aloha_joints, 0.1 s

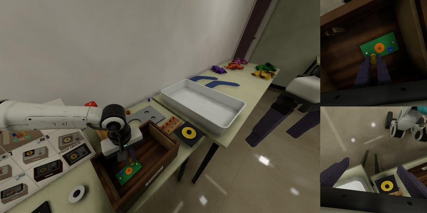R joints 22 111 6 130 -55 98 -140, 263 -353 1058, 0 0 -100, 0 100 0, 128. L joints 97 24 -109 110 -89 73 -76, 383 68 832, -1 0 -100, -33 95 0, 14. Torso joints 325. Base. Camera 154 -17 1304, 76 -15 -63, -19 -98 0
[1.698, 0.427, -1.902, 1.927, -1.549, 1.269, -1.333, 0.11, 0.385, 1.944, 0.112, 2.273, -0.968, 1.712, -2.449, 1.00, 0.325, 0.000, 0.000, 0.000]

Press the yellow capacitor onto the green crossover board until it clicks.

[1.690, 0.421, -1.910, 1.926, -1.565, 1.263, -1.325, 0.00, 0.386, 1.943, 0.111, 2.273, -0.969, 1.712, -2.449, 1.00, 0.325, 0.000, 0.000, 0.000]
